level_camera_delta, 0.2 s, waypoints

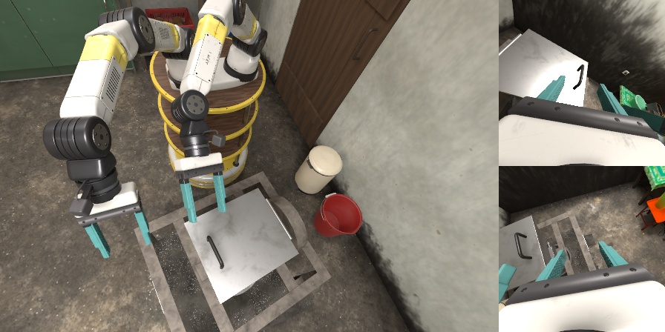R -189 598 119, 19 85 -49, -94 0 -35, 77. L -15 592 202, 24 53 -81, -81 -35 -47, 75. Camera 1175, 13 86 50, 99 -15 0

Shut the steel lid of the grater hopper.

R500500500500500500500 L499497505501500500502
